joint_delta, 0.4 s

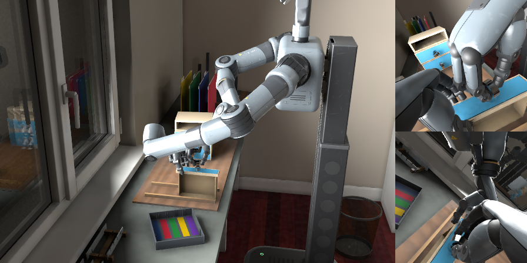R joints 78 -1 -97 90 37 -82 112, 403 249 164, -1 0 -100, 99 14 -1, 13, tips 17 33 124, 25 63 124, 6 62 124, -13 40 67. L joints 39 61 -60 68 -61 79 96, 464 247 130, -35 0 -94, 2 100 -1, 35, tips 16 -21 123, 26 -72 124, 6 -72 124, -14 -43 57. Torso joints 721. Base. Camera 99 1905 967, 17 -91 -37, -98 -18 1

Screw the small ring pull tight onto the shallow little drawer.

R500500500500500500500489t500510499i499496500m500498499r500500500 L500500500500500501500485t504463487i498519495m500519493r500500500 B500500500
